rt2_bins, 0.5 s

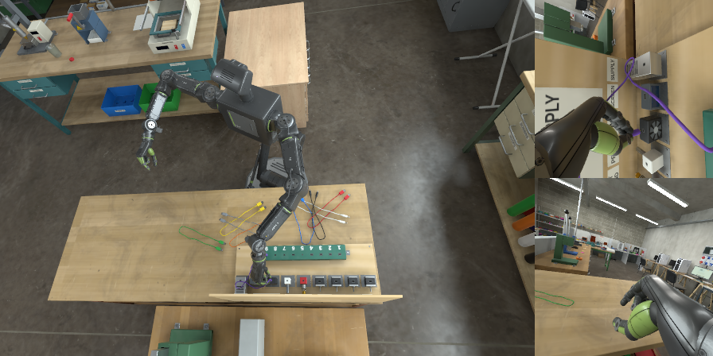R 497 -383 223, 42 45 -79, 88 -1 47, 13, tips 15 27 124, 15 66 126, 6 44 74, -10 40 66, -21 40 59. L 672 454 114, -3 57 -82, -97 17 15, 0, tips 16 -39 124, 23 -48 125, 7 -52 126, -10 -43 56, -22 -42 51. Base. Camera 704 710 1492, -31 -34 -89, -51 85 -15

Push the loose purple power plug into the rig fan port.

0 128 128 128 128 128 128 221 128 128 128 128 128 128 128 128 128 128 128 128 128 128 128 127 128 124 129 127 128 254 128 128 128 128 128 128 128 128 128 128 128 128 128 128 128 128 128 128
